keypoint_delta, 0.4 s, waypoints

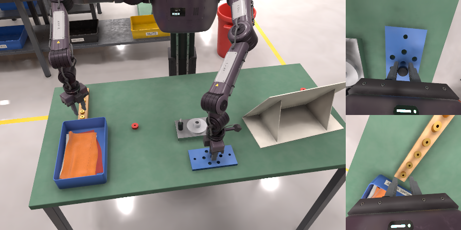R -442 936 952, 0 100 0, 67 0 74, 32. L 152 981 727, 0 100 0, 14 0 -99, 27. Base. Camera 1872, -1 72 70, 100 1 0

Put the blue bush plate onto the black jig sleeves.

R500500500 L499493500497501527504501473 B500500500
